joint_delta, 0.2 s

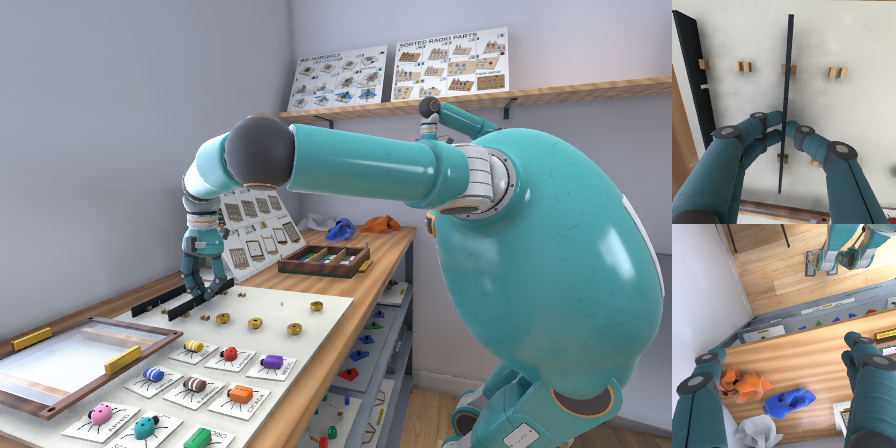R joints 137 116 -77 129 125 -110 -42, 291 -358 245, 0 0 -100, 0 100 0, 126, tips 0 -75 146, 12 74 147, -12 74 147. L joints 102 83 -83 89 -83 75 -140, 560 387 36, 10 1 -99, -97 -20 -10, 0, tips 0 8 145, 12 -8 146, -12 -8 146. Torso joints 413. Base. Camera -43 822 299, 51 -84 -17, -86 -52 -3

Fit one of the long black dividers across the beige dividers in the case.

L512504508499506519498501t500488494i500508496m500509496 B500500500
